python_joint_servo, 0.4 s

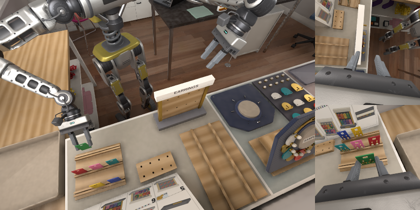R joints 8 85 -47 115 4 -44 99, 423 -452 896, 70 -26 -66, -38 -93 -3, 41. L joints 91 9 -67 30 101 -106 -92, 569 86 1126, -24 -44 -87, -88 48 0, 45. Torso joints 482. Base. Camera 786 -333 1491, -43 34 -83, 65 76 -3
right.servo_j([0.134, 1.476, -0.821, 2.003, 0.067, -0.775, 1.727])
right.gripper.move(0.041)
left.servo_j([1.591, 0.162, -1.161, 0.532, 1.758, -1.847, -1.603])
left.gripper.move(0.045)
torso.move(0.482)
base.move(0.000, 0.000, 0.000)

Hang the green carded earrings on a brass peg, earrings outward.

right.servo_j([0.301, 1.350, -0.781, 2.176, 0.550, -0.990, 1.339])
right.gripper.move(0.039)
